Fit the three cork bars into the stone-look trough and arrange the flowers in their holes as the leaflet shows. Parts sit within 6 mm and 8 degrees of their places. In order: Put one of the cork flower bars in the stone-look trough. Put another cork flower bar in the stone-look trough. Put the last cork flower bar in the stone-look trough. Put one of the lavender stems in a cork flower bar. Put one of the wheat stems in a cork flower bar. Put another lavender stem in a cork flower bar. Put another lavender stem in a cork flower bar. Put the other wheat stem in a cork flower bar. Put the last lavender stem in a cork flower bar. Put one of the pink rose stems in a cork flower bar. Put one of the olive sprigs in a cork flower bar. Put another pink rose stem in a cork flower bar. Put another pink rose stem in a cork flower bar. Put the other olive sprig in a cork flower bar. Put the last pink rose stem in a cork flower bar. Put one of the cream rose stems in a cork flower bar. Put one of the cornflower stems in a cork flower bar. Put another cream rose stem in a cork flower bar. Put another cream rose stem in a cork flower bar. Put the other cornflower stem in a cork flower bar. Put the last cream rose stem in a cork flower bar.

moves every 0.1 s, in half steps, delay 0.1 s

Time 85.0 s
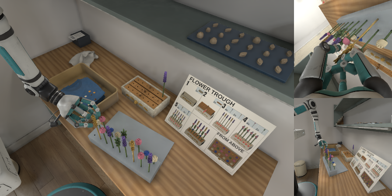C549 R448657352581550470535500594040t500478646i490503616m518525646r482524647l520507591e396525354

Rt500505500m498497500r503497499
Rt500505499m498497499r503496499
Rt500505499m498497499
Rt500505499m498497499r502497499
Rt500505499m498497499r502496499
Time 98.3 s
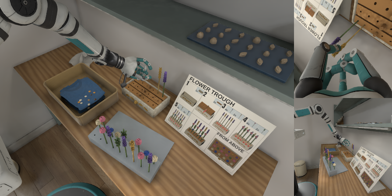C549 R501652419585552512487498599039t500478647i490503616m518524646r482524647l520507591e422537354

R421494428498518500500
R424494424498520500500
R426494421498522498500
R429494417498522498500
R431494417498520500500
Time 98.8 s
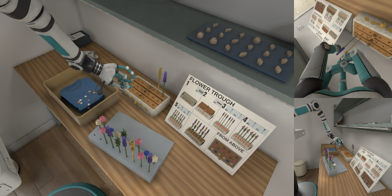C549 R480651399586551496505499600039t500478647i490503616m518524646r482524647l520507591e411529353

R433496418498520500500
R433498416498522498500
R436498414500524498500
R438500410500522498500
R442502409498522500500
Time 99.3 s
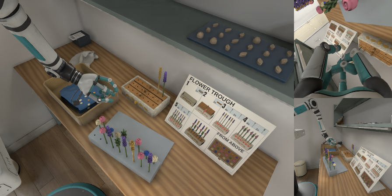C549 R463650378585550481522499598039t500478647i490503616m518524646r482524647l520507591e403524352

R447504407498522500500
R453510408500522500500
R471516417500518500500
R490520430500514502500
R512520447
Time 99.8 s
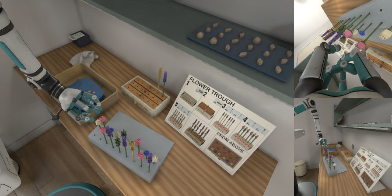C549 R449652354581549466539500592039t500478647i490503616m518524646r482524647l520507591e397522352

R527518464502504502500
R532512476
R529506484
R516502490
hold
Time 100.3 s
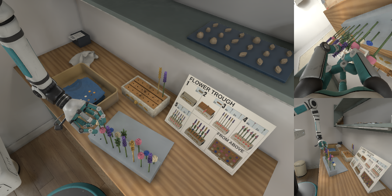C549 R455657344578550463543500590039t500478647i490503616m518524646r482524647l520507591e403525352

hold
hold
hold
R511498493
R520498489
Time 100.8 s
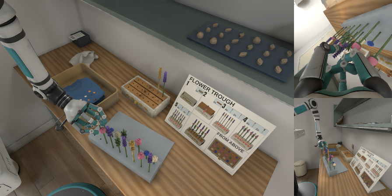C549 R456657344578550463543500590039t500478647i490503616m518524646r482524647l520507591e405525352

R524498485
R524498485
R520498487500500500500
R518498488
R513498492
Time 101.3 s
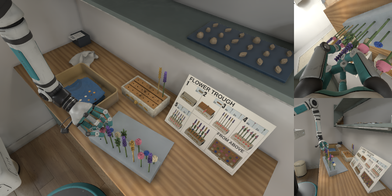C549 R463657341578550463543500590039t500478647i490503616m518524646r482524647l520507591e410524351

R509498493
R505498495
hold
hold
Rt500503501m498498500r502498500
Rt500504500
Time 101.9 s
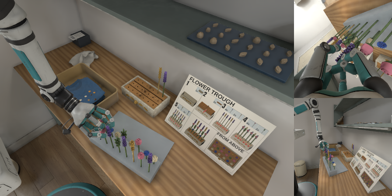C549 R464657340578550463543500590039t500478647i490503616m518524646r482524647l520507591e411524350

Rt500505499m498497499r503497499
Rt500505500m498496499r503496499
Rt500505500m498496499
Rt500505499m498497499r503496499
Rt500507497m498497499r503496498
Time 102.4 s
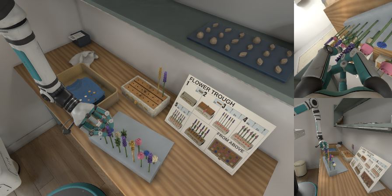C549 R464657340578550463543500590025t500486647i490503616m514519645r486519646l520507591e411524350

Rt500507497m498497499
Rt500506498m498497499r502496499
Rm498497500
Rt500506498
Rt500508496
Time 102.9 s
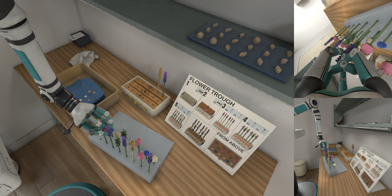C549 R464657340578550463543500590020t500490646i490503616m513518646r487518646l520507591e411524350

R500498498
R500496498
R500492498m499496498r503495497
R501478496
R501464496
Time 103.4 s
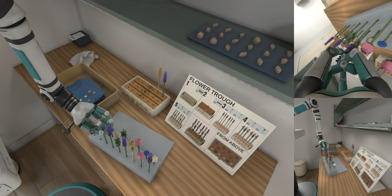C549 R464654340578550463543500590020t500491646i490503616m513518646r487518646l520507591e410522349

R501454496
R500450498
R498450498498500502500
R497450504
R496440516494496501500
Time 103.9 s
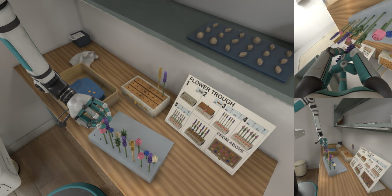C549 R464641341578551463542501591019t500491646i490503616m513518646r488518646l520507591e407511339

R498428530490492501500
R502420543488488496500
R510420554491484495500
R519434567497482495500
R525450578505480497500
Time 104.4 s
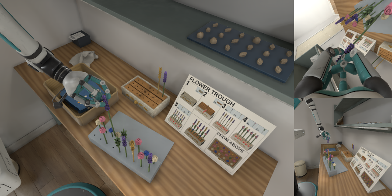C549 R466621355583546470531507595019t500491646i490503616m513518646r488518646l520507591e402502329

R534468588508478497500
R540480591508478499500
R544490591508478501500
R546498589508478501500
R548506588506478501500
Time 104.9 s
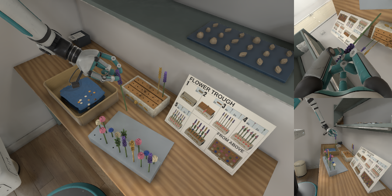C549 R477616381587548490511501599019t500491646i490503616m513518646r488518646l520507591e405503331

R550510588506478501500
R552514586506480501500
R555516585504480503500
R555520583504478503500
R557524583504478501500
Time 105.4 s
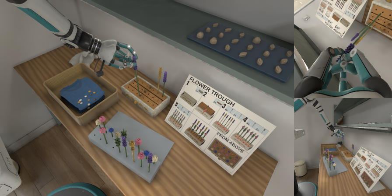C549 R492620407587549508492497600019t500491646i490503616m513518646r488518646l520507591e413512339

R559528579502480500500
R560530577502482502500
R561532571501482504500
R558532563499484506500
R548526545499488506500
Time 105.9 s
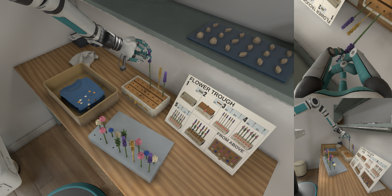C549 R507628427584551521477497597019t500491646i490503616m513518646r488518646l520507591e421524346

R535520527499492506500
R521522511497496504500
R510528503
R502530498
R501528496
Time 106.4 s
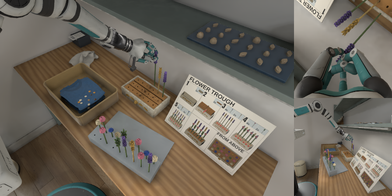C549 R514636433581554524473498596019t500491646i490503616m513518646r488518646l520507591e427535350

R501514496
hold
hold
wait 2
R495502495
R491506493
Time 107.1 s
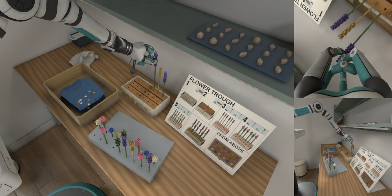C549 R513639433581554524473498596019t500491646i490503616m513518646r488518646l520507591e427536351

R491508491
R493508493
R497508495500500502500
R499506496
R501506496
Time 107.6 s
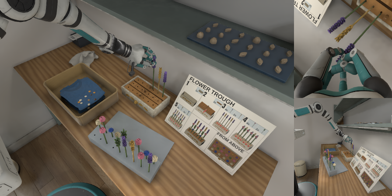C549 R512641432581554524473498596019t500491646i490503616m513518646r488518646l520507591e427536352

R501506496
R501504496
R499504496
hold
hold
